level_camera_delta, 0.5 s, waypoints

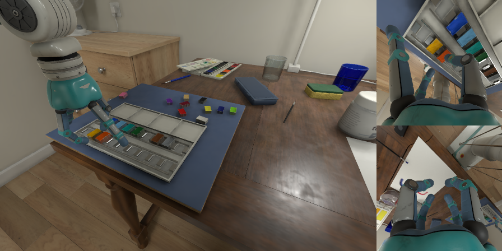R 362 58 9, 0 100 1, -87 -1 49, 34, tips 0 -24 123, 24 0 123, 0 24 123, -24 0 123. L -205 221 272, 1 100 -1, 44 0 90, 32, tips 0 23 123, 86 0 117, 0 -22 122, -88 0 115. Base. Head 29 37. Camera 267, 0 60 80, 100 0 0

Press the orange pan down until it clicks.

R500500500t500500500i500500500m500500500r500500500 L495515489500500500502t500501501i507500495m500499500r493500494 B500500500 E501500
